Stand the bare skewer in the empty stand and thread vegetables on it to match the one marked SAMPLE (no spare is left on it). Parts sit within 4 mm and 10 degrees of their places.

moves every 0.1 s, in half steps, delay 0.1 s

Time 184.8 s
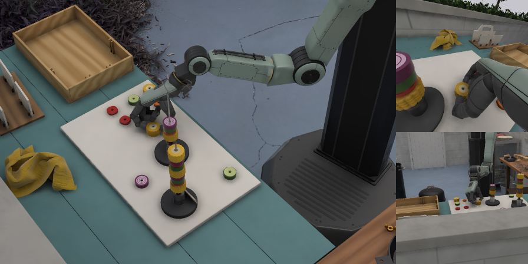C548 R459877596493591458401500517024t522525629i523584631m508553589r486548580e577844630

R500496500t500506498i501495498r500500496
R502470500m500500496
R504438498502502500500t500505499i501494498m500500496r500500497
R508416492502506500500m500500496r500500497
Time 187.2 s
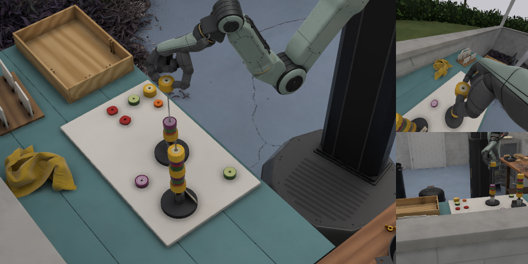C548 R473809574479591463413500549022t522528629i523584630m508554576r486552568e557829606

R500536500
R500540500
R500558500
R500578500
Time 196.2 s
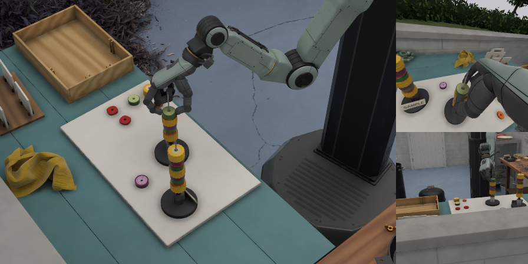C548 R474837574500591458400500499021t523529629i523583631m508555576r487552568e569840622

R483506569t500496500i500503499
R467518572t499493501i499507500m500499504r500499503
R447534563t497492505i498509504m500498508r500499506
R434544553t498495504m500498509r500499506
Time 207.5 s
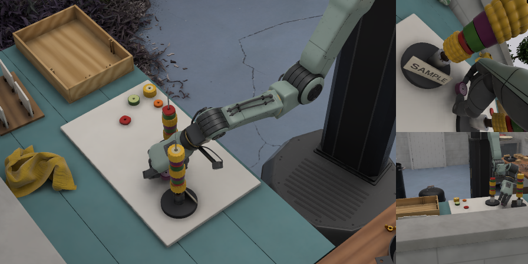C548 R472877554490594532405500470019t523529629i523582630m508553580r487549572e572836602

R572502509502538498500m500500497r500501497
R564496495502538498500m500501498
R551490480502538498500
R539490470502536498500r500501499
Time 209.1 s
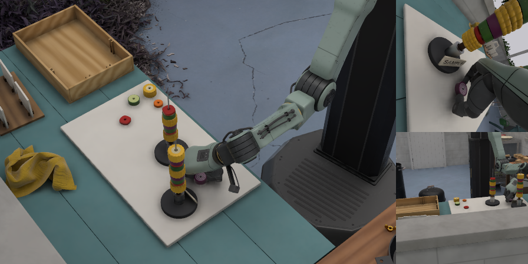C548 R496878551506594534401501517021t523528629i523583631m508554576r487551568e578836595

R500464504486500503500t500496500i500503499
R500480506474500503500t499492502i499508500m500499504r500499503
R500490508468500505500t498489507i498511506m500500507r500498507
R500492508468500505500t496494507i498508507m500500507r500497508
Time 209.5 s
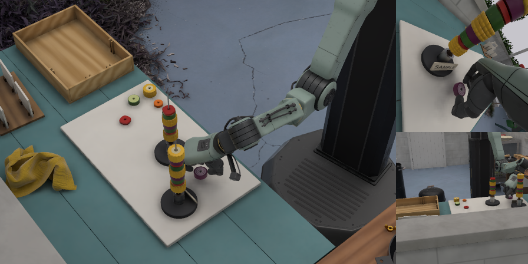C548 R495871551504597523401500516027t523524629i522587630m508554577r487551568e579837599

R502492508468500505500i499504506m500500507r500498508
R502492506468502505500i499500503m500499506r500499505
R500494506468502505500t500500501m500499505r500500503
R500494506468500505500r500500502
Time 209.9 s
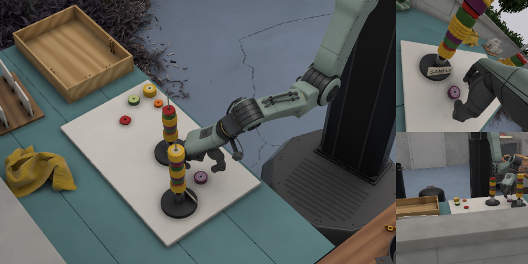C548 R496870552500600499401500517037t519518636i520595638m508553586r487548578e584842608

R502496508468500505500t501500500m500500502
R500494508470500505500t501500500
R500494506472500505500
R500496504476500503500
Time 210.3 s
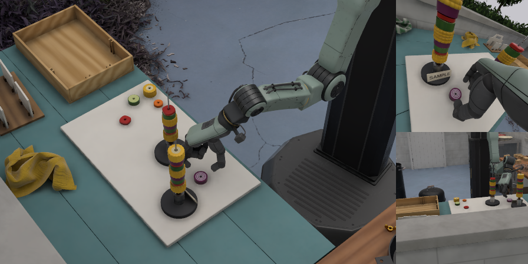C548 R496868552496597475401500517036t520518637i520594638m508552589r487548580e590846616

R502498504480500503500
R500498504480500503500
R500500504488500503500
R500500502
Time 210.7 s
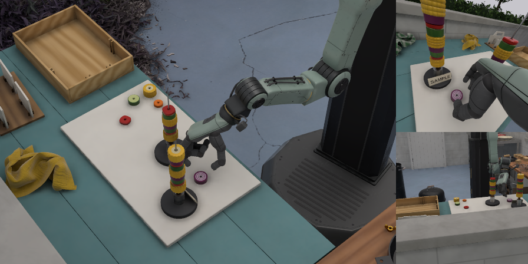C548 R496867552493591459401500517036t520518637i520594638m508552590r487548580e594848622

hold
hold
R500522494t501501497i501499497
R500542490t502505492i502495492
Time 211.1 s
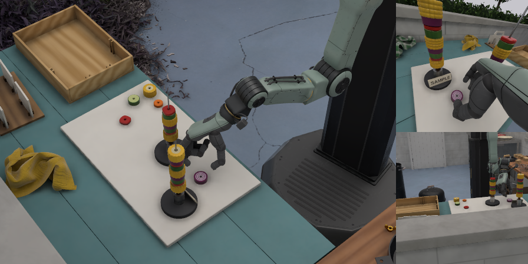C548 R496867552493591458401500517036t520518637i520594638m508552590r487548580e595848623

R499548488
R497542488t501504495i501496495
R500534492t500503499i500496499
R500524496t500503500i500495500
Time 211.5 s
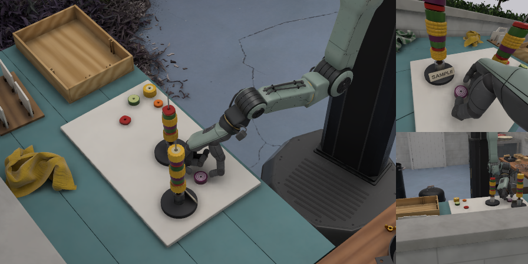C548 R495877550493591458401500517028t522523629i522589630m508552590r487548580e596848623

R500512500t500502500i500495500
Rt500502499i500495500
Rt500503499i500495500
Rt500504500i500495500
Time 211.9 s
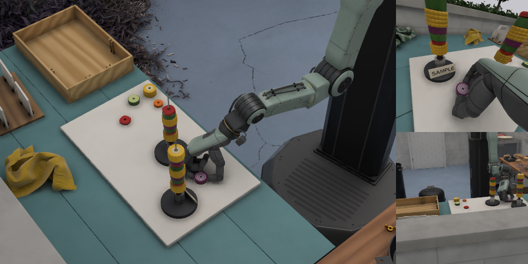C548 R495880549493591458401500517023t522526629i523583630m508552590r487548580e597848623

Rt501500500i500499500
R500496500t501502499i501498498m500500499r500500499
R500470500t501504498i501496497m500499496r500500496
R500440502t500506499i501495498
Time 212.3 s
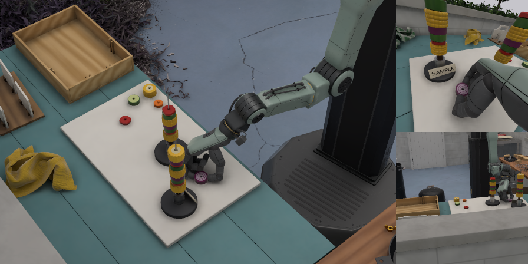C548 R495880549493591458401500517021t522527629i523582631m508553589r487548580e597848623

R500420506t500505499i501494499m500500496r500500496
R500408508m500500496r500500497
R500404510t500505498i501493498m500500496r500500497
R501404512m500500496r500500497
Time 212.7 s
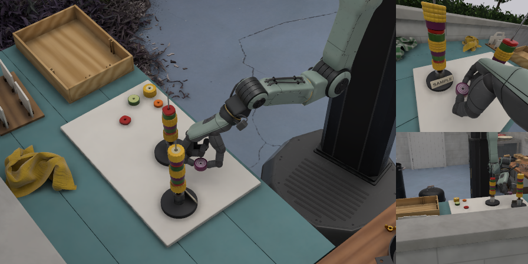C548 R495863550492590458401500517018t523529629i523581630m508552584r487548575e593847621

R501404512m500500496r500501497
R501402512
R501402514m500500496r500501497
R499404514
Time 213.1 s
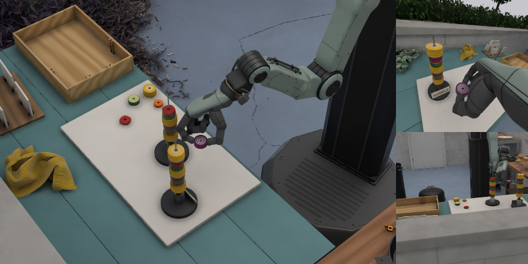C548 R496842553492590458401499517017t523530628i523581630m508552579r487549571e586845616

R491406518
R479408527m500502499r500501498
R464420538
R450434546
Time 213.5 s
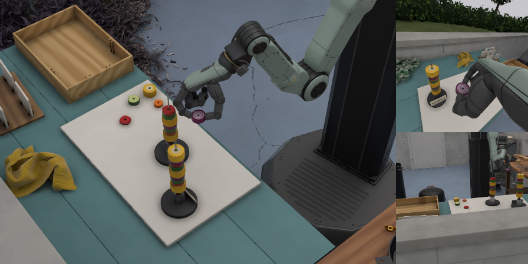C548 R494821558492590458401500517018t523530629i523581630m508552576r487550569e573839610

R436458553r500502499
R431476555
R436492549
R450502538
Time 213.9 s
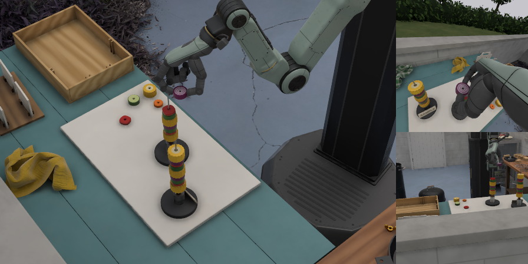C548 R481811569493591458401500517018t523530629i523581630m508554576r487552567e559832611

R473504521
hold
hold
hold
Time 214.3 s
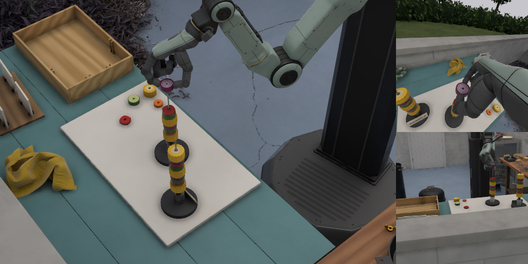C548 R474811574493591458401500517018t523530629i523581630m508554576r487552567e556830615

R500514498
R500528498
R500534500
R500536500
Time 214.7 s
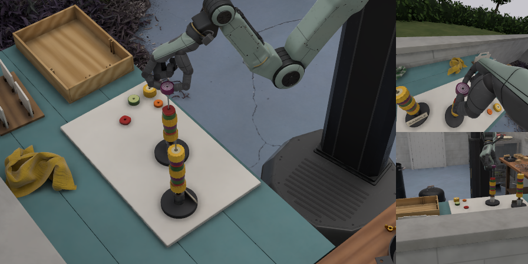C548 R474814574493591458401500517018t523530629i523581630m508554576r487552567e558832615

R500550500
R500562500
R502560500
R502546500
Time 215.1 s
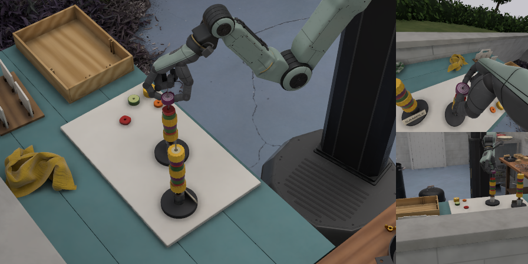C548 R474825574493591458401500517018t523530629i523581630m508554576r487552567e564837618

R500524500
hold
hold
Rt499503499i501495498
